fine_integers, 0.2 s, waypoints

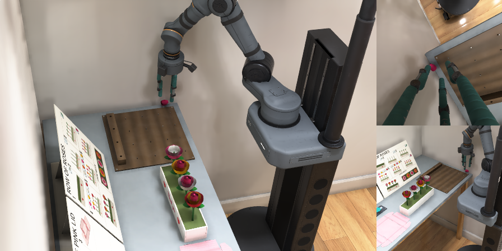R 383 -349 77, 2 -11 -99, -25 96 -11, 48. Base. Camera 821 1331 1332, -23 -74 -63, -96 27 5
38286,-34941,7679,-4021,31090,-1680,4751,0,0,0

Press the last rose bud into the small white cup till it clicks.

38330,-35845,5779,-3996,31033,-1808,4752,2,8,0
